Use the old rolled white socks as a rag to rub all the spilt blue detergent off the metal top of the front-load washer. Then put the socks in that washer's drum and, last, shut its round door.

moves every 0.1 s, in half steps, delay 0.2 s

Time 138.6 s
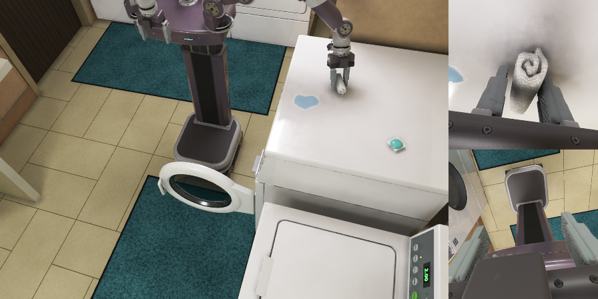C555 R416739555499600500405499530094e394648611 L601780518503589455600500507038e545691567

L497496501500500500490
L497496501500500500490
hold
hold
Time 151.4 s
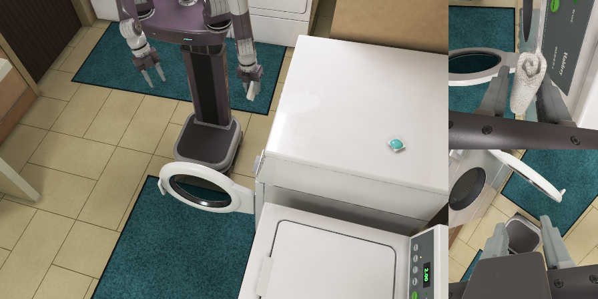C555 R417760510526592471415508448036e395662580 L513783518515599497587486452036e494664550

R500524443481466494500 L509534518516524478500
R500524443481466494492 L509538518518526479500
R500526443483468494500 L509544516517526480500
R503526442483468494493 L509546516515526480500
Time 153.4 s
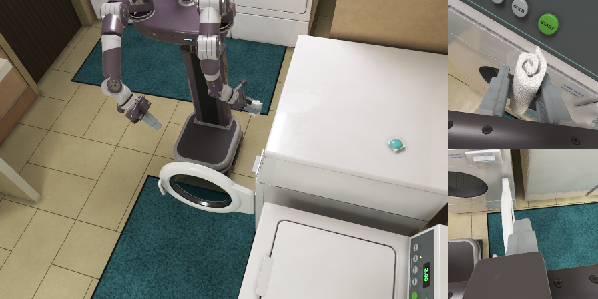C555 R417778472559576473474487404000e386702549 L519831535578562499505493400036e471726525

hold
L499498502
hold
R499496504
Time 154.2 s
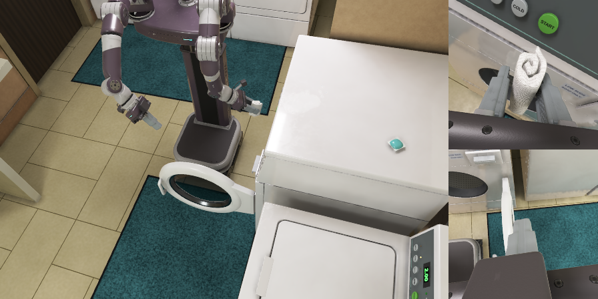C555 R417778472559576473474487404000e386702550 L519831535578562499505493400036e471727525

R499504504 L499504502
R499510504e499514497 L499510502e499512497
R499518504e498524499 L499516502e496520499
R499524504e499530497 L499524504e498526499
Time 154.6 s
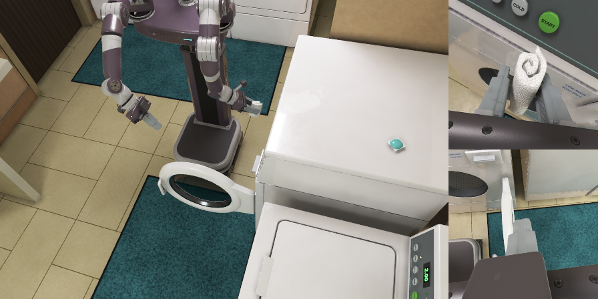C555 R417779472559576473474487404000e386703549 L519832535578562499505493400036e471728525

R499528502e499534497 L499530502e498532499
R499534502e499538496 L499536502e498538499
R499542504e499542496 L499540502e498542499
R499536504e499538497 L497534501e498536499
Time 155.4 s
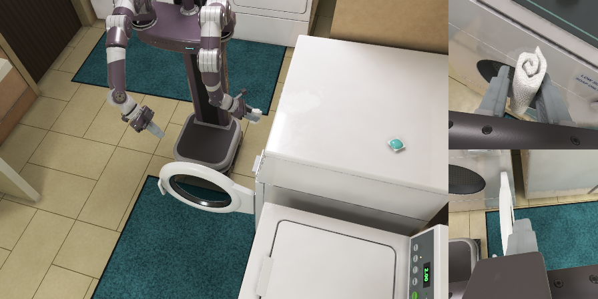C555 R417794473559576473474487404000e386717549 L519847535578562499505493400036e471743525

R499534502e499540497 L500534500e500536500
R499532502e499540497 L499534502e500536500
R499536504e499542497 L499536502e498540499
R499536504e499542497 L499536502e498538499
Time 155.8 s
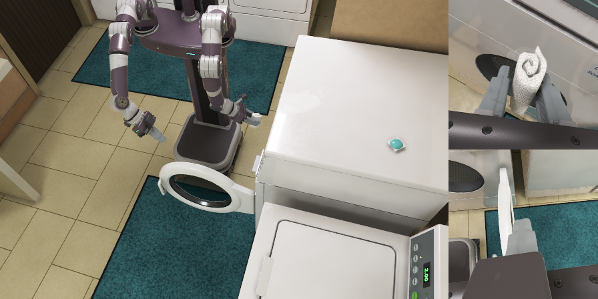C555 R417802472559576473474487404000e386725549 L519856535578562499505493400036e471751525

R499536504e499540497 L499534502e500536500
R499532504e499538497 L499532502e498534499
R499532504e499538497 L499532502e498534499
R499530502e499538497 L499530504e498534499
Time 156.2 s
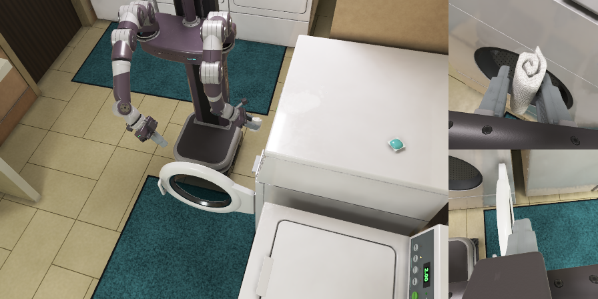C555 R417810473559576473474487404000e386733549 L519863535578562499505493400036e471759525

R499532502e499540497 L499532504e498536499
R499534502e499540497 L499536502e500538500
R499534504e499538497 L499534502e500536500
R499530504e499536497 L499530502e500532500
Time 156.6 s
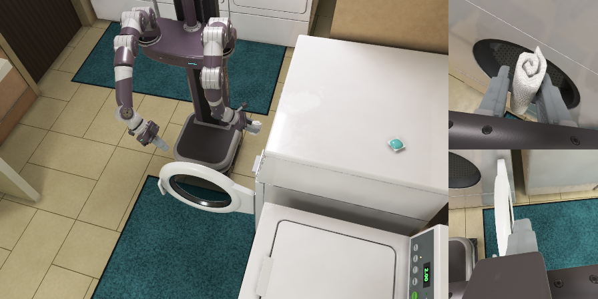C555 R417818472559576473474487404000e386741549 L519871535578562499505493400036e471767525

R499530504e498536499 L499530502e500532500
R499530502e500538500 L499530502e499532497
R499532502e499540497 L499532502e498536499
R499532502e499538497 L499532502e500534500
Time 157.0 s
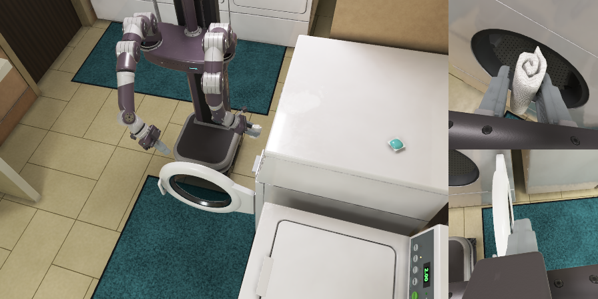C555 R417825473559576473474487404000e386748549 L519878535578562499505493400036e471774525

R499532504e499536497 L499532502e500534500
R499530504e499534497 L499530502e500532500
R499530504e499534497 L499530502e500532500
R499530502e499536497 L499530502e498532499
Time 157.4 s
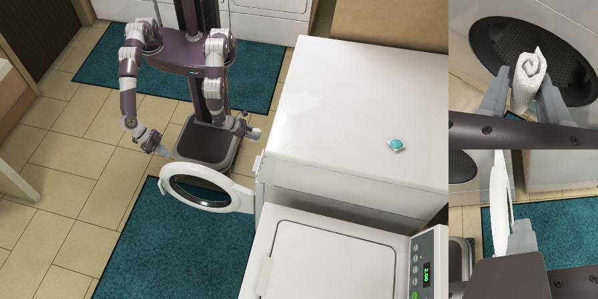C555 R417832473559576473474487404000e386755549 L519885535578562499505493400036e471781525

R499530502e499536497 L499530502e498532499
R499526502e500534500 L499526502e498530499
R499528504e498534499 L499528502e498530499
R499530504e499536497 L499530502e500532500
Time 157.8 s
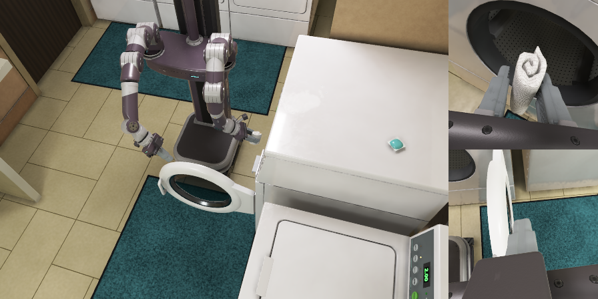C555 R417839472559576473474487404000e386762549 L519892535578562499505493400036e471788525

R499530502e499536497 L499530502e500532500
R499528502e499534497 L499528502e498530499
R499526502e500534500 L499528502e498530499
R499532504e499538497 L499534502e500536500
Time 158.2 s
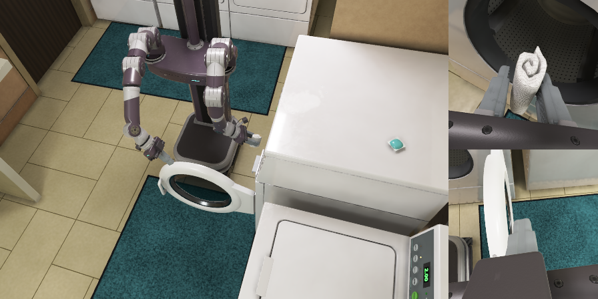C555 R417846473559576473474487404000e386769549 L519899535578562499505493400036e471795525

R499534504e499538497 L499532502e500534500
R499532502e499536497 L499530502e498532499
R499528502e499534497 L499528502e498530499
R499526502e500532500 L499526502e498530499
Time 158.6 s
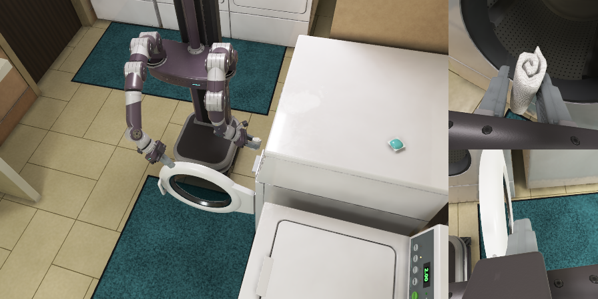C555 R417853473559576473474487404000e386776549 L519906535578562499505493400036e471802525

R499526502e500532500 L499526502e498530499
R499530504e500534500 L499530502e498532499
R499532504e499536497 L499532502e500534500
R499530502e499536497 L499530502e498534499
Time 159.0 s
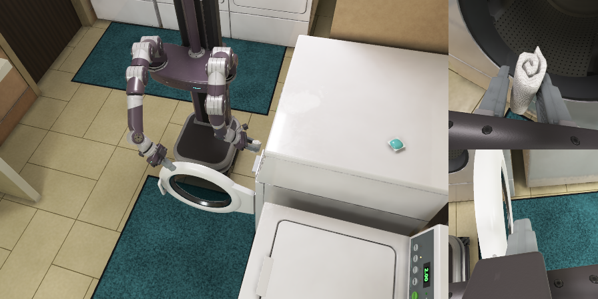C555 R417859473559576473474487404000e386783549 L519912535578562499505493400036e471808525

R499530502e501536498 L499530502e498532499
R499530502e500536500 L499530502e500532500
R499532504e500538500 L499532502e500536500
R499534502e500540500 L499534502e500538500
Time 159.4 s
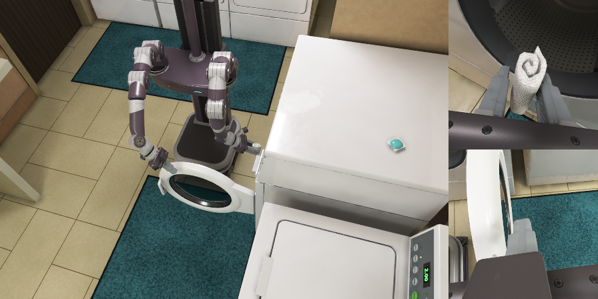C555 R417866473559576473474487404000e386790549 L519920535578562499505493400036e471815525

R499534502e499540497 L500534500e498538499
R499532502e499536497 L500532500e500534500
R499528504e500532500 L499528502e500530500
R499522504e500530500 L499522502e498524499
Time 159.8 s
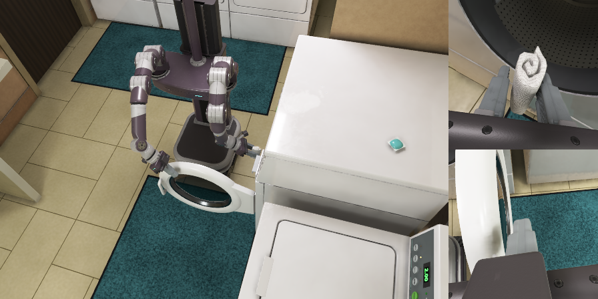C555 R417874472559576473474487404000e386797549 L519927535578562499505493400036e471823525

R499514502e500524500 L499514502e497518501
R499506502e500514500 L499506502e497510501
Re499506497
Re499504497 Le498502499
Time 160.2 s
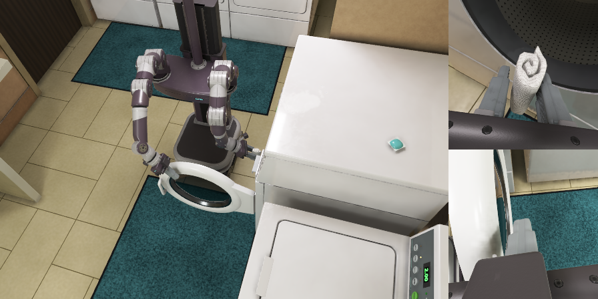C555 R417877473559576473474487404000e386802550 L519931535578562499505493400036e471827525

R499500502 L500500500
hold
hold
L513498498
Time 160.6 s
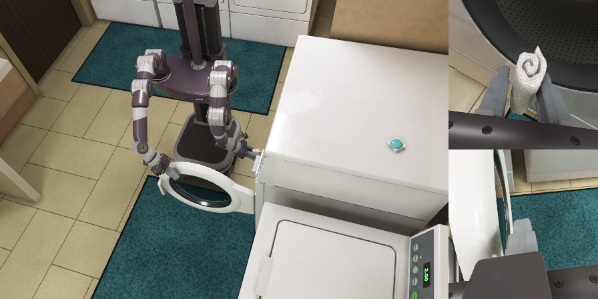C555 R417878473559576473474487404000e386802550 L519931535578562499505493400036e471827525

L530496493504498501500
L553496486506498502500
L574498481508498503500
L587504475506500502500
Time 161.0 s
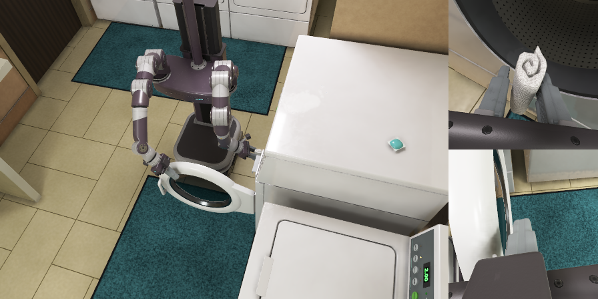C555 R417878473559576473474487404000e386802550 L525931533578563502506495400036e479826524

L587510468506502500500
L586520459505506497500
L581528454503510497500
L576536450502512494500
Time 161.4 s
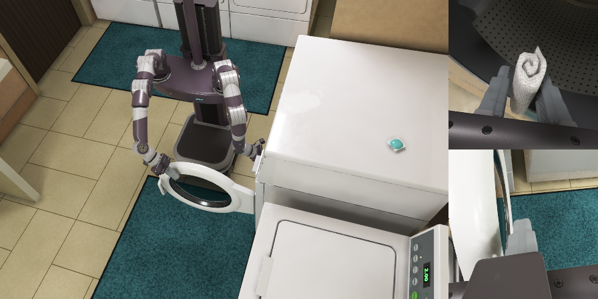C555 R417878473559576473474487404000e386802550 L544933526577563504505501400036e498828525

L571542446503514492500
L566548449505514491500
L562552454505512491500
L560554466506508489500
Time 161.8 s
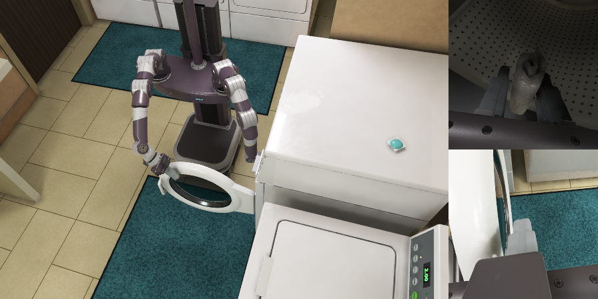C555 R417878473559576473474487404000e386802550 L560942516581559500496504400036e507840528

L559554482508502490500
L554548502507496492500
L550542519506490494500
L542532531505486497500e512560532
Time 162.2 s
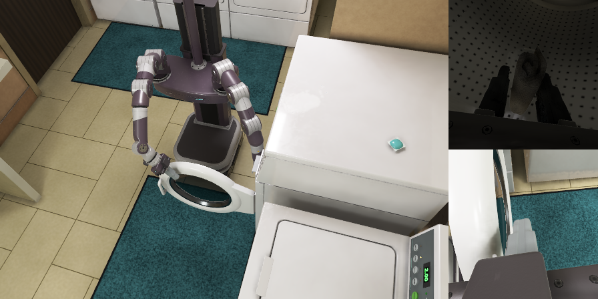C555 R417878473559576473474487404000e386802550 L573954511585553503496511401036e511859533

Re500504500 L536526538504484499500e513550525
Re501500498 L530518537504484501500e511536523
L524514540503484503500
L521510537503486503500
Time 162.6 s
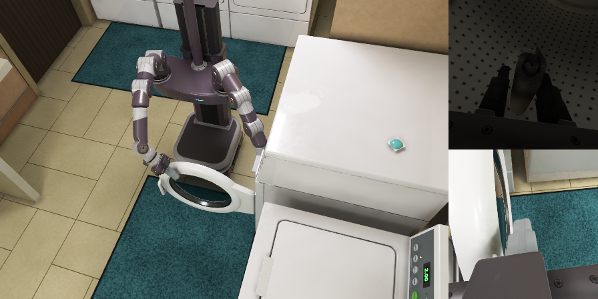C555 R417878473559576473474487404000e386802550 L582960519584553514508515401036e514870539

L517510537503488503500
L514508532501490503500
L512504527501490503500
L507502522501492503500
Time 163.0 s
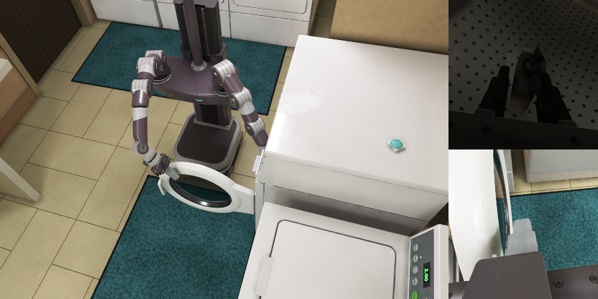C555 R417878473559576473474487404000e386802549 L586963526581554523516517403036e516874543

L506500515
L502498507500498500500
hold
hold
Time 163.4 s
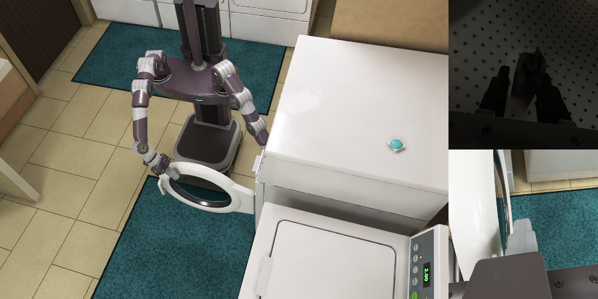C555 R417878473559576473474487404000e386802549 L588964529579555526520518404036e517875545

hold
L499498502500500500540
L499498502500500500540
L499498502500500500540
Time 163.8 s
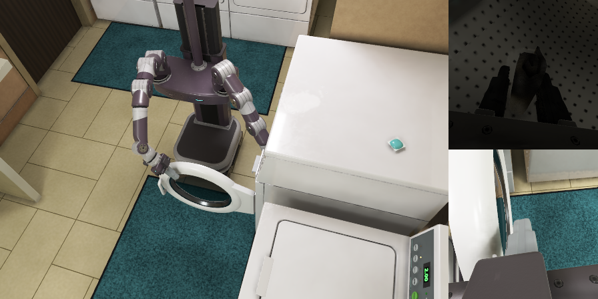C555 R417878473559576473474487404000e386802549 L588964529579555527520518404050e517875545

L499498502500500500518
hold
hold
L497494497498502499500
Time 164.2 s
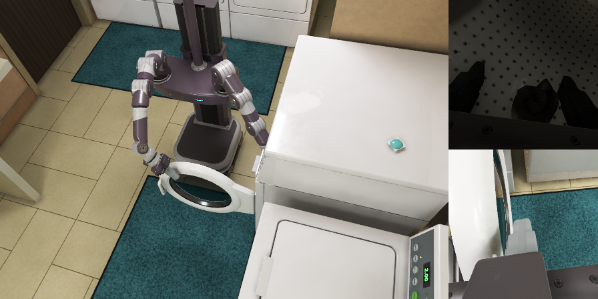C555 R417878473559576473474487404000e386802549 L588964529579555527520518404094e517875545

L493492489498504499500
L487488477499508497500
L479484463497514495500
L468478451496520494500
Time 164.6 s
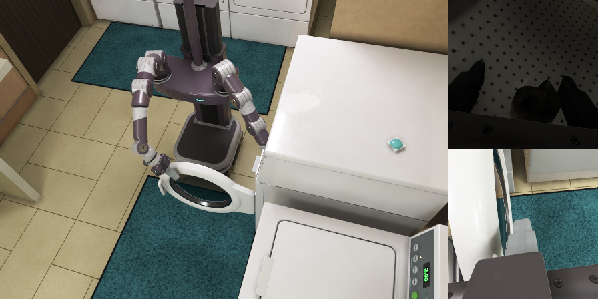C555 R417878473559576473474487404000e386802549 L586963526580555524517517403094e516874543

L460472444495524496500
L450462447494524498500
L439452456493524502500e484422454
Re501502498 L432442477494518506500e484404452
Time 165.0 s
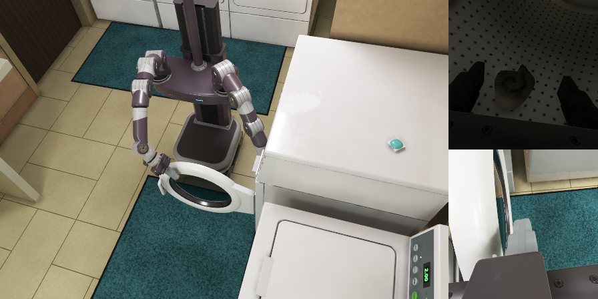C555 R417878473559576473474487404000e386802549 L578957515585553508501513401094e513865536

L427432503496512511500
L425430529498504512500
L424432550501496511500
L420438562503492510500
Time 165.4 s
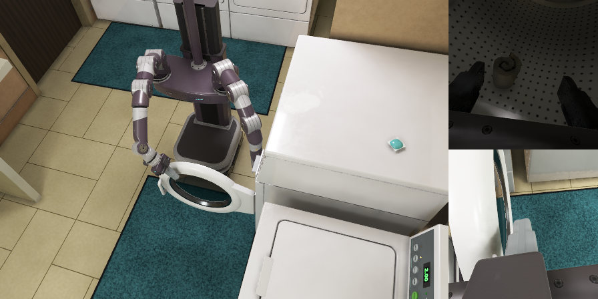C555 R417878473559576473474487404000e386802549 L562944514581558497490509401094e509843528

L417446565504490508500
L409456562504492506500
L404466554503494503500
L400474546500498500500
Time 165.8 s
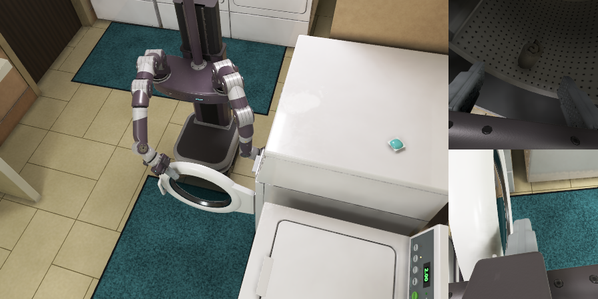C555 R417878473559576473474487404000e386802549 L544933526578563502494510401094e498827525

L400484538499502497500
L416492529497504497500
L440496520
L465500511499502497500
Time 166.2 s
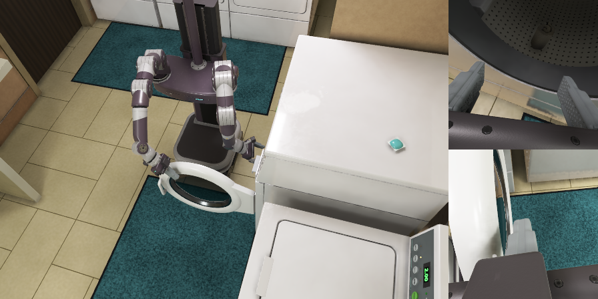C555 R417878473559576473474487404000e386802549 L523929534578562500493509401094e477825524

L485500506
hold
hold
hold
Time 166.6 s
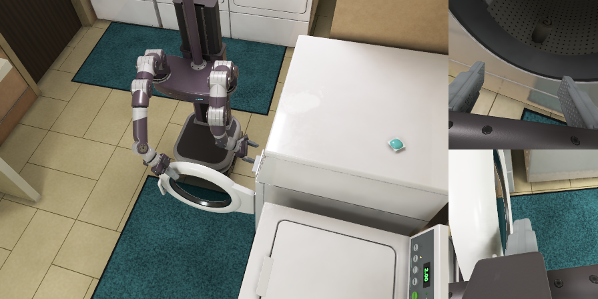C555 R417878473559576473474487404000e386802549 L519930535579561498492508401094e471826525

L497488497501500503500
L494476492
R501498509 L492456487501502503500
R504498520 L490438480501506503500
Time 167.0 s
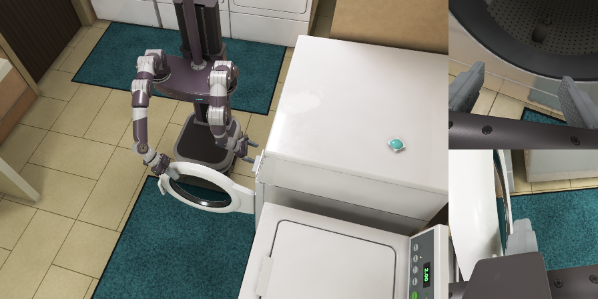C555 R417878473559576473474487404000e386802549 L518927534578562499492509401094e471823525

R510498539501498498500 L488418473501506504500
R516498558503494497500 L486404468503506505500
R522498579508492496500 L486398468504506506500
R528500598510490495500 L486396468503508505500
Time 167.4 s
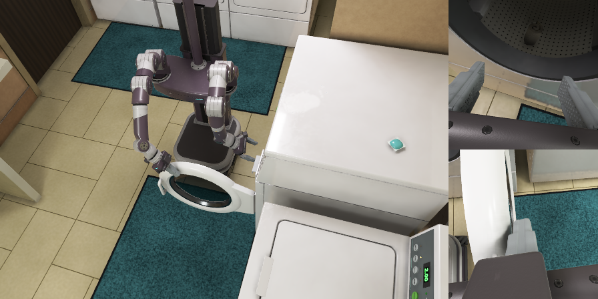C555 R419878480561575474475487404000e387796552 L516911528576565496487509401094e470804527

R535500603510490495500 L488396466503508505500
R539500602510490495500 L486396466503508505500
R544498600508490494500 L486394466503508505500
R551498598508490494500 L488394466501508504500
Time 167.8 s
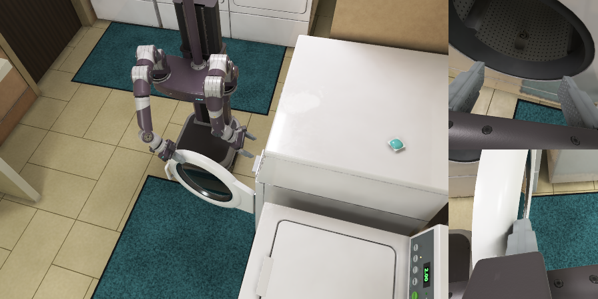C555 R427878500565575484481495402000e389787560 L513889521572569493480511403094e471781536

R558498591508492496500 L489396469500510506500
R565498588508492496500 L489396469500510506500
R569496583508492496500 L489396469500510506500
R572496579508492496500 L489398469500508506500
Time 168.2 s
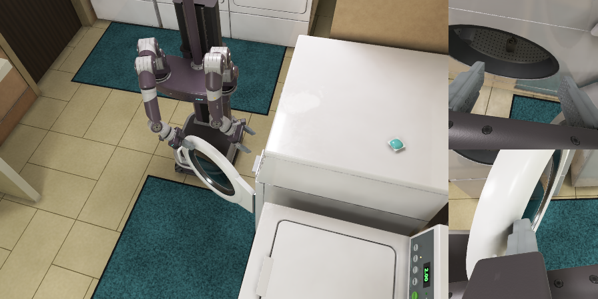C555 R439878520568573491487500401000e395781567 L510867514568572487472510404094e473763550

R578496575508494496500 L491408471500508506500
R582498570505494497500 L493426478499506504500
R586498565506492496500e550494515 L496446486499504502500e501490522
R588498559508492496500 L496466492499504502500e502494524
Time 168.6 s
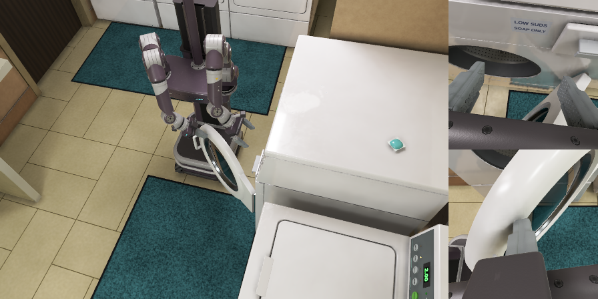C555 R456878535569572498491505401000e405778574 L508848508564575483466508406094e475753563

R589498554508492494500 L497482497e501500515
R594498553508490494500 Le500502506
R596498547509490492500
R597500544510490491500
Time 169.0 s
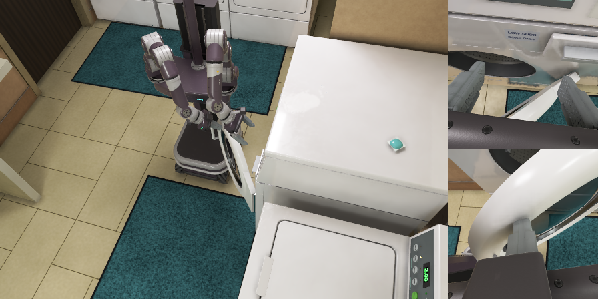C555 R476878547571570506498511401000e416779577 L508843506563576482464508407094e476752567

R598502540512490489500
R602504537512488489500
R600504530513488487500
R595504526513488486500
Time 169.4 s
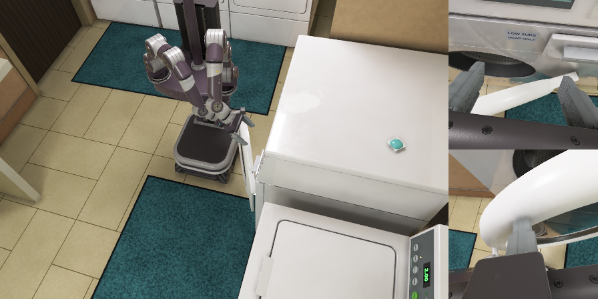C555 R497879555574565517506519402000e428786577 L508844506563575482464508407094e476752567

R587504519511490487500 L499498502
R580504514511492487500
R569502509508494490500
R558502505505494491500
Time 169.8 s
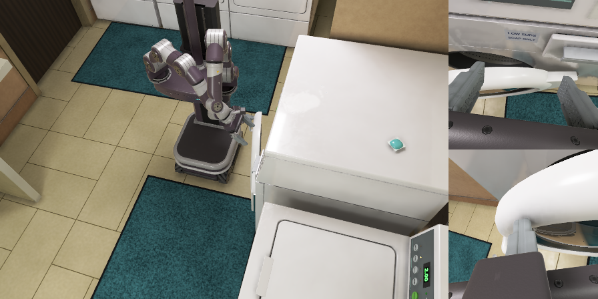C555 R516880560578556529516527405000e438797576 L508844506563575482464508407094e476752567

R547500499
R539500496501498496500
R534498495
R531498496501502498500
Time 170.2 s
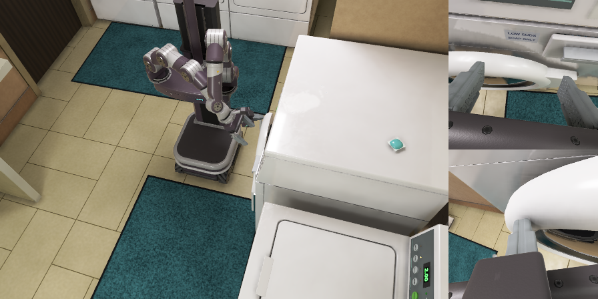C555 R527881560579552533520529406000e443805575 L508844506563575482464508407094e476752567

R531498496
R535498495
R536498493
R536498493 L506502500
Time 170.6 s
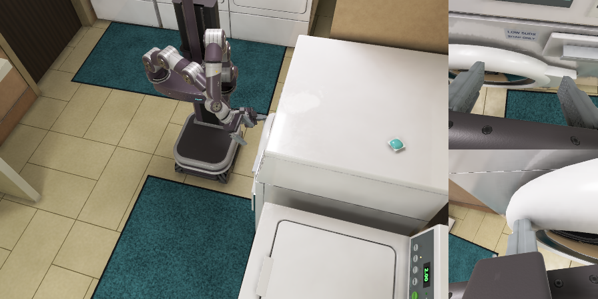C555 R529881559579552534520530407000e445808575 L507843507563575482464508407094e476752567

R538498494
hold
hold
L506500500
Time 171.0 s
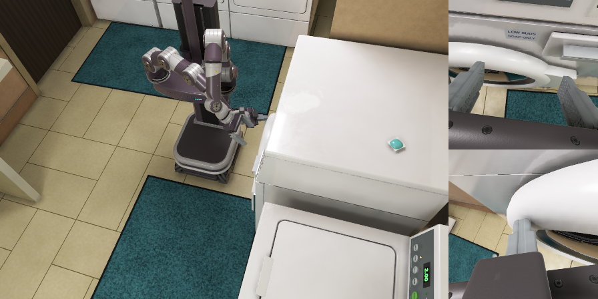C555 R531881559579552534520531407000e445809575 L507843506563575482465508407094e476752567

R522498497 L504500501
R513496498
R501492498
R478488497
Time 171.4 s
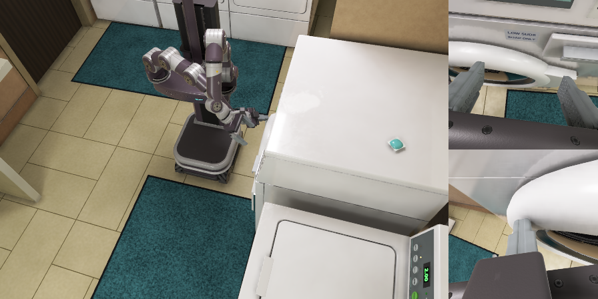C555 R532881559579552534520530407000e445808575 L508844506563575482465508407094e476752567

R449486495498500499540
R429482491500500500540 L497496503
R424480487500500500540e463456485 L495496503e501500503
R429482486500500500540e465462484 Le500500500
